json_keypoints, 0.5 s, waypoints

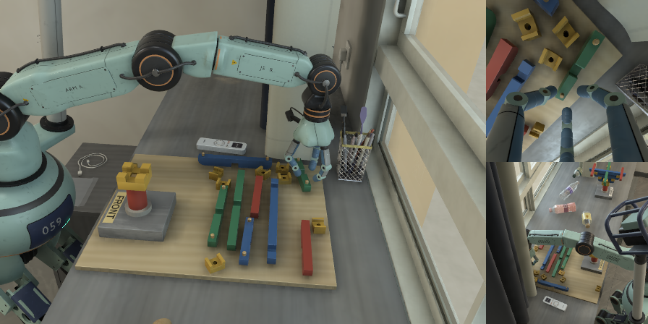R 599 304 868, 0 0 -100, 88 48 0, 37, tips 0 -26 147, 23 13 147, -23 13 146. Base. Camera 801 -591 1466, -33 77 -54, 91 41 3
{"arm": {"points": [598.8, 303.3, 987.9, 573.9, 289.9, 867.8, 624.1, 317.6, 868.0], "thumb": [0.0, -26.4, 146.5], "index": [23.3, 13.1, 146.7], "middle": [-23.3, 13.4, 146.5]}, "base": [0.0, 0.0, 0.000]}

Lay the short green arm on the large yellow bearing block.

{"arm": {"points": [598.0, 304.0, 958.4, 574.3, 290.9, 838.0, 623.9, 319.2, 838.7], "thumb": [0.0, -26.5, 146.9], "index": [23.1, 13.1, 146.7], "middle": [-23.1, 13.4, 146.5]}}
